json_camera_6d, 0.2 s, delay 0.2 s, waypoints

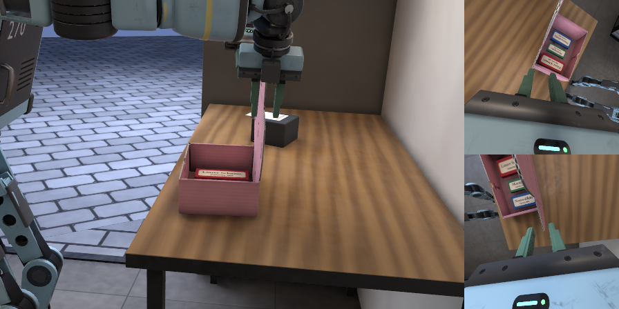R 62 -85 1004, -6 83 56, 100 7 0, 29. L 42 -201 1337, 4 96 -27, -97 -2 -23, 30. Base. Camera 480, 5 -95 -32
{"right": {"position": [0.062, -0.085, 1.004], "rotation": [0.037, -0.559, 0.828, 0.998, 0.067, 0.000], "gripper": 0.029}, "left": {"position": [0.042, -0.201, 1.337], "rotation": [0.231, -0.267, -0.935, -0.972, -0.025, -0.233], "gripper": 0.030}, "base": [0.000, 0.000, 0.000]}

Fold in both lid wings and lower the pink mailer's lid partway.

{"right": {"position": [0.062, -0.085, 1.004], "rotation": [0.043, -0.558, 0.828, 0.998, 0.065, -0.008], "gripper": 0.029}, "left": {"position": [0.067, -0.176, 1.362], "rotation": [0.015, -0.325, -0.945, -0.999, -0.049, 0.001], "gripper": 0.030}, "base": [0.001, 0.000, 0.000]}
